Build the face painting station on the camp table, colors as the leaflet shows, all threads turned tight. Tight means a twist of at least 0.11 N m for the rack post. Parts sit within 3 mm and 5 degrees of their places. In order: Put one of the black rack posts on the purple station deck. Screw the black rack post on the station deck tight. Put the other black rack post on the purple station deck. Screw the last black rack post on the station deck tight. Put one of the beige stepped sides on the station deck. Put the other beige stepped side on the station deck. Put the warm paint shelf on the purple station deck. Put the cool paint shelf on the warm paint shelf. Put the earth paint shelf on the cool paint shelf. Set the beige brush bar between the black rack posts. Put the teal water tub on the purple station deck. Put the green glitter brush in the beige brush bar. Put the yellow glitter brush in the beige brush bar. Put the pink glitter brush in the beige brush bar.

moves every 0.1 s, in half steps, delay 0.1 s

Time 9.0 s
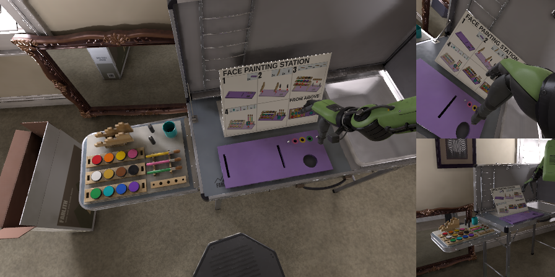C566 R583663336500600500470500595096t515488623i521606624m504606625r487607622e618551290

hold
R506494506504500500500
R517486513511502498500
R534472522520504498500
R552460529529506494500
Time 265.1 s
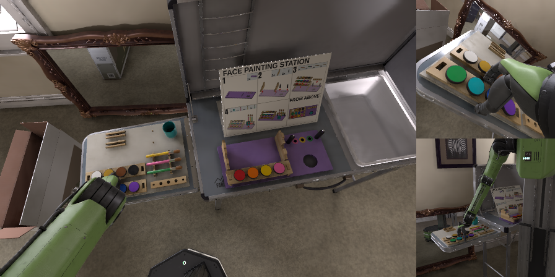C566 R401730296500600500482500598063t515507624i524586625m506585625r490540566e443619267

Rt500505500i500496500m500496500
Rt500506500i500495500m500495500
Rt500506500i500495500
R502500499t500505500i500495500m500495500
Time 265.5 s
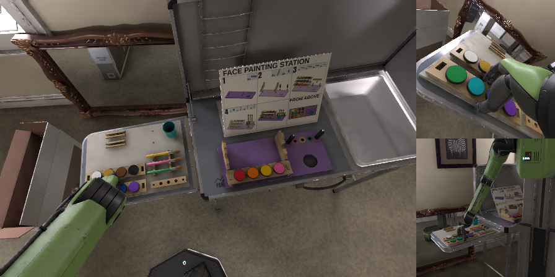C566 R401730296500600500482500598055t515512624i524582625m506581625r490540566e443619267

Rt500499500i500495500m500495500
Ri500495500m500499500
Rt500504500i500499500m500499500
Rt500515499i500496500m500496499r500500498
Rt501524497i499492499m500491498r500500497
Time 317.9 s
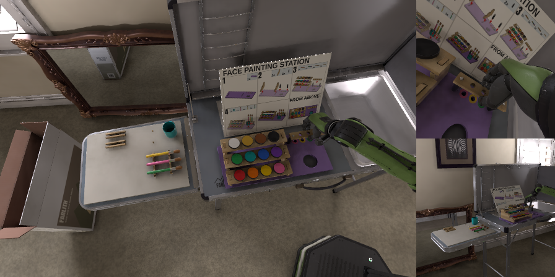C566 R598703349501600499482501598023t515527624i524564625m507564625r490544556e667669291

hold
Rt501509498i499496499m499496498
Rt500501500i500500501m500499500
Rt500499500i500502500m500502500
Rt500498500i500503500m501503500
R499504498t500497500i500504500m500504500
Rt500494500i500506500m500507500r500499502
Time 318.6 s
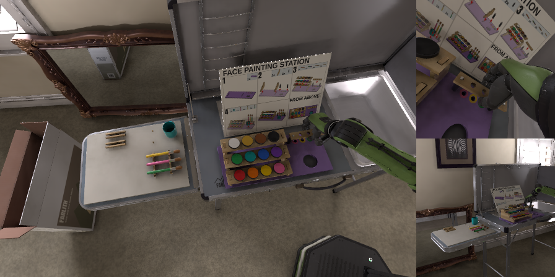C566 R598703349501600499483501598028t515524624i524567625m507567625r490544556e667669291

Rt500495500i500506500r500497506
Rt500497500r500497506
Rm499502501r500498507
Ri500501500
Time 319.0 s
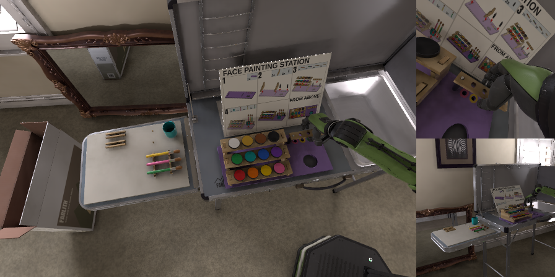C566 R598703349501600499482501598039t515519624i524574625m507573625r490541561e667670291

R500496500r500500503
R500488500r500500502
R498472501
R497452502502502499500
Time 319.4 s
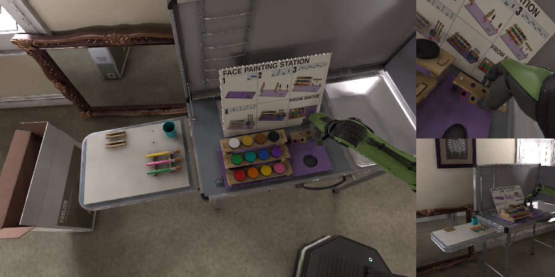C566 R598702349501600499483501598040t515519624i524574625m506574626r490540566e667669291

R489432509502504503500
R478420522502508508500
R465412535502512515500
R458412543503516521500
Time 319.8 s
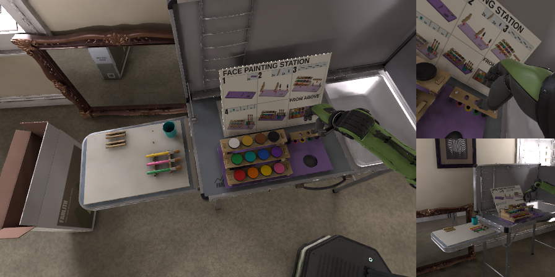C566 R594688352497600501487499599040t515519624i524574625m506574626r490540566e663665294

R458410546503516524500
R462410546503516524500
R470420539502514522500
R478440529501510518500
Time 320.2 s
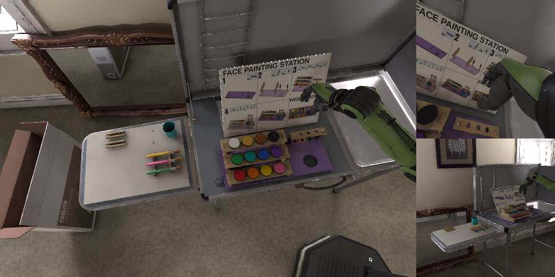C566 R585669362481598503498496600040t515519624i524574625m506574626r490540566e654656299

R487464517502506511500
R494484506
R500496500
hold
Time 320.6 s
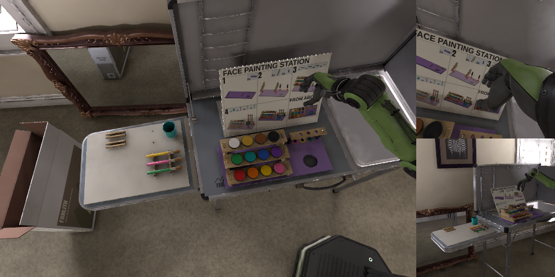C566 R583663365475597505502496600040t515519624i524574625m506574626r490540566e650651301

hold
R500500500 B502500501
B509500503
B520500507
B531500510
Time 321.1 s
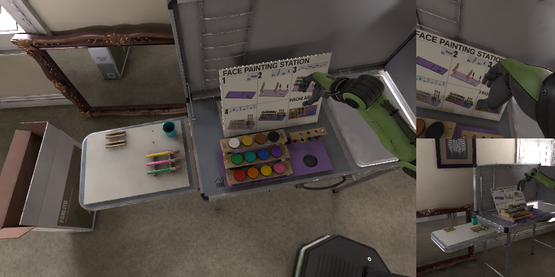C566 R580662365475597505502496600040t515519624i524574625m506574626r490540566e649651301

B541500513
B549501517
B557501520
B563501521
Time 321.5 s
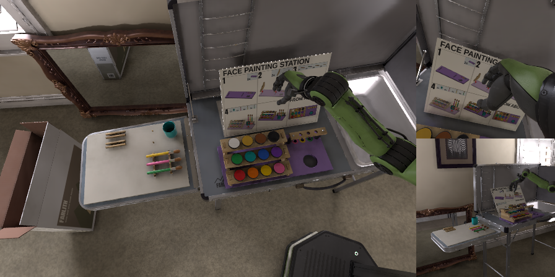C566 R556663366475597503497496600040t515519624i524574625m506574626r490540566e630651305

R497502499500500500500 B568501522
R496502500 B570502525
B572502525
B571502524
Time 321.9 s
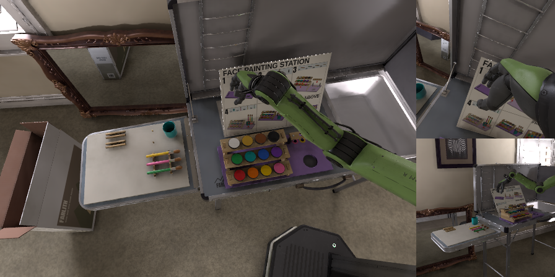C566 R517663366474597502490496599040t515519624i524574625m506574626r490540566e597651310

B569501522
B565501522
B559501520
B552501519
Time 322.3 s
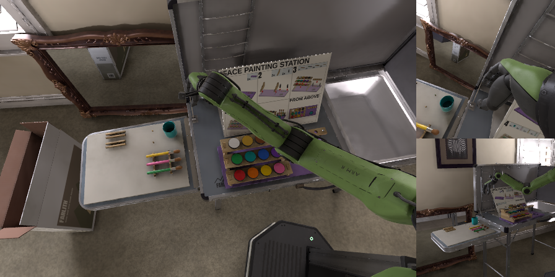C566 R480663364474597500484496599040t515519624i524574625m506574626r490540566e562651314

B544501515
R504498500 B534501512
R504498500 B523500508
B513500503
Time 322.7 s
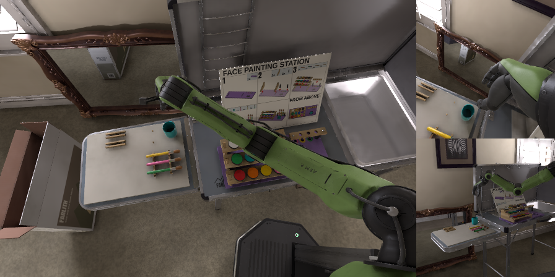C566 R457663361475597499480496598040t515519624i524574625m506574626r490540566e539651314

hold
hold
hold
hold
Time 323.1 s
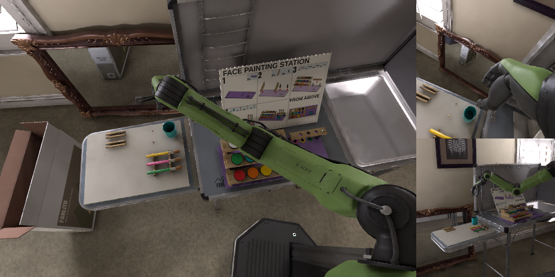C566 R455663361474597499480496598040t515519624i524574625m506574626r490540566e535651314

hold
hold
hold
hold
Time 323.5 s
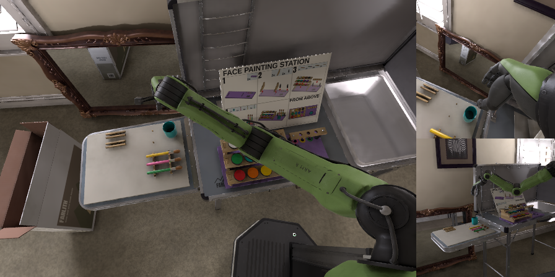C566 R455663361474597499480496598040t515519624i524574625m506574626r490540566e535651314

R497514502t500492500i500509500m500508500
R493532504t500484500i500516500m500516500
R491560508498500501500
R489578509498502504500
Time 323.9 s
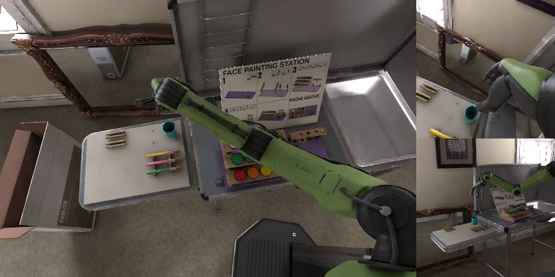C566 R454667362474597499480496598062t515509624i524586626m506586626r490540566e536651314

R492588510
R495592508498500504500
R499592505498500504500
R502592503498502504500
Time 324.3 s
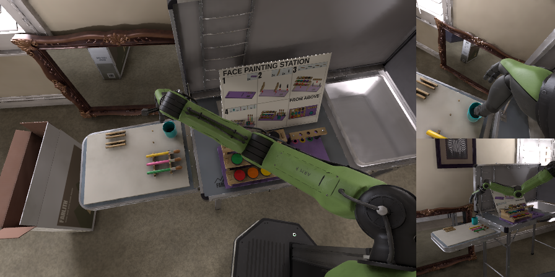C566 R452685363472596497480497598072t515503624i524590625m506590626r490540566e538656312

R508590502497502502500
R512588500497502502500
R509568499
R507546500499500503500
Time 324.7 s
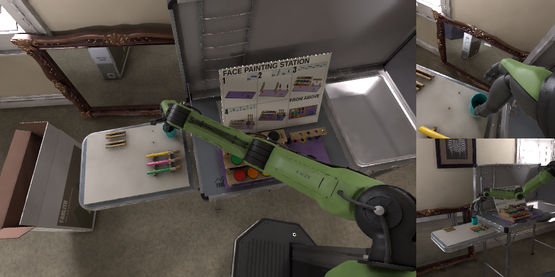C566 R454704364471595495481500598072t515503624i524590625m506590626r490540566e540660309

R504522500
hold
hold
hold
hold
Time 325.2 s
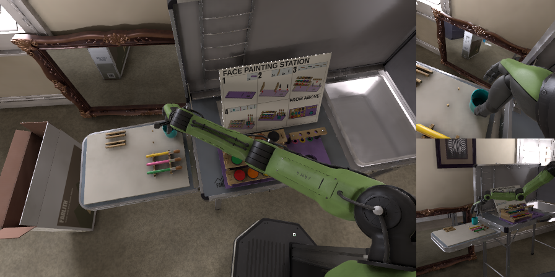C566 R455708364470595495481500598072t515503624i524590625m506590626r490540566e541662309

hold
R501498502
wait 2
R500500500
hold
R500502500
R499514498500498500500
R499530498500496500500
R499542498500496500500
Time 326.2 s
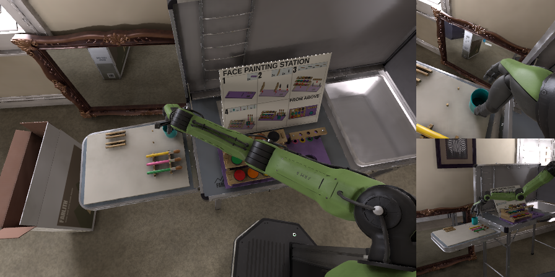C566 R454710364470595494480500598072t515503624i524590625m506590626r490540566e541662309

R499548498500494500500
R499544498500494500500
R499536498500496500500
R500522500500498500500
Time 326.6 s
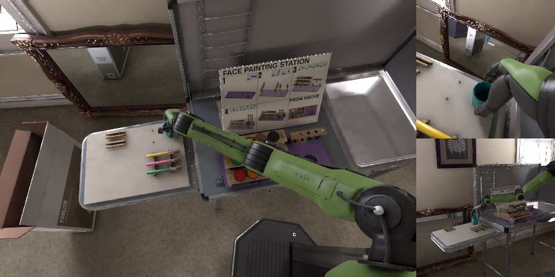C566 R454719363470595493477500597072t515503624i524590625m506590626r490540566e539662307

R500514500500498500500
hold
hold
hold
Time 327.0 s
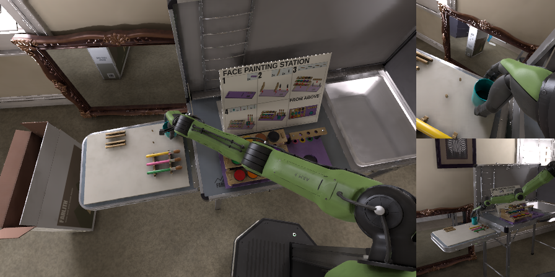C566 R454722363470595492475500597072t515503624i524590625m506590626r490540566e538661307

Rt500506500i500495500m500495500
hold
Rt500506500i500495500m500495500
Rt500505500i500495500m500495500
Rt500505500i500495500m500495500
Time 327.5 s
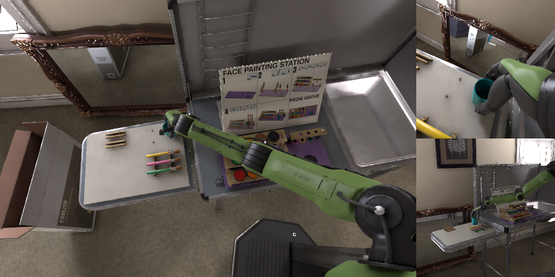C566 R454722363470595492475500597062t515508624i524585625m506586626r490540566e538661307

Rt500505500i500495500m500495500
Rt500504500i500495500m500495500
Rt500499500i500495500m500499500
Rt500504500i500498500m500498499
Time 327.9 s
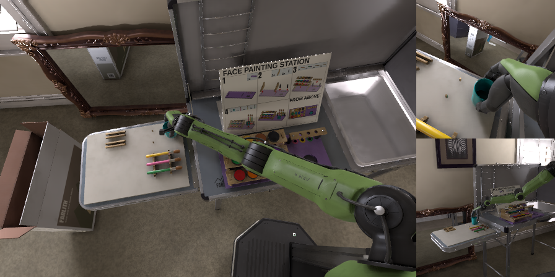C566 R454722363470595492475500597053t515512624i524579625m506580626r490540566e538661307

Rt501516498i499494499m500493498r500500498
Rt502528495i499490498m500488497r500500497
Rt502530494i499487498m500486497
R500498500t502530493i499485497m500484496r500500497
R500494500i498485498r500500497
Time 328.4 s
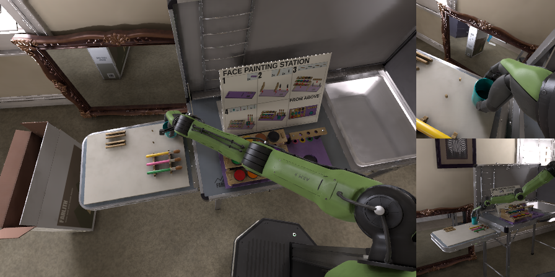C566 R454722364470595492475500597049t515515624i524578625m506580625r490540563e538661307

R502486499500502500500
R502476499500504500500r500500497
R500464500500504500500
R500452500500506500500
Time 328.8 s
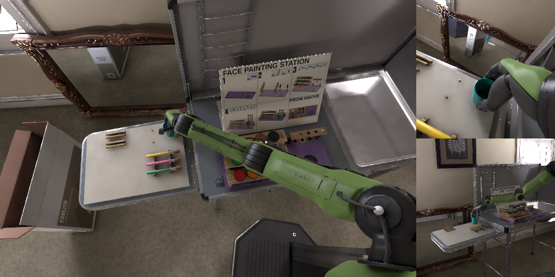C566 R454719363470595493477500597049t515515624i524578625m506579625r490540560e539662307

R499454498500506500500r500501498
R499464498
R499478498500502500500
Rr500501499
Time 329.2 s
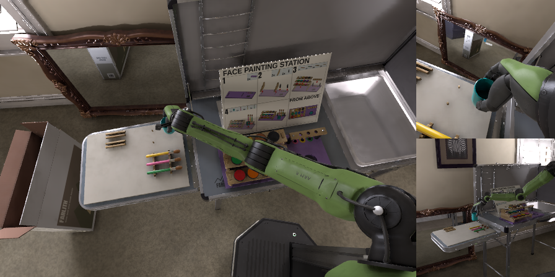C566 R454710363470595494480500598049t515515624i524578625m506579625r490541557e541662308

R502498499
hold
Rr500501499
R497492495
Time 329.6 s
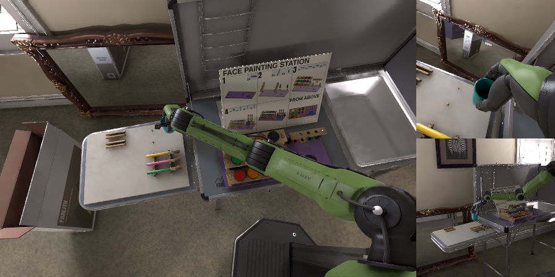C566 R455709363470595494481500598049t515515624i524578625m506579625r490542557e541662308

R494484482500498500500
R492470463500494500500
R494456443501492497500
R497442429499492498500
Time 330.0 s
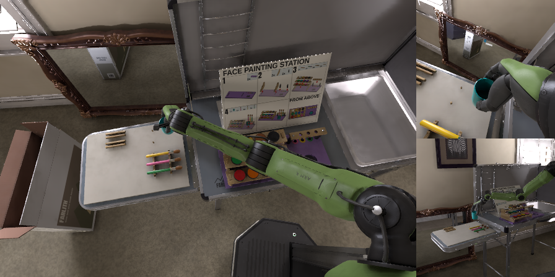C566 R454706360470595494479500598049t515515624i524578625m506579625r490543556e542663308

R502440422499492498500
R509440418500490500500
R516442418500490500500
R524444418500490500500
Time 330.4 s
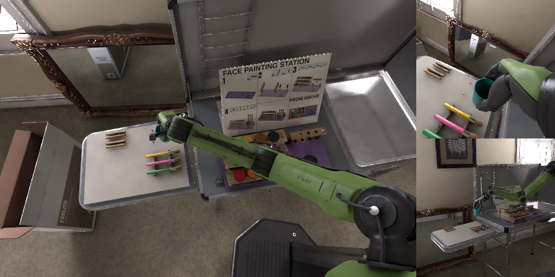C566 R454694345471595492473500596049t515515624i524578625m506579625r490543556e545667305

R531446419499490498500
R536450420499490498500
R541454424499492498500
R538462435499492498500
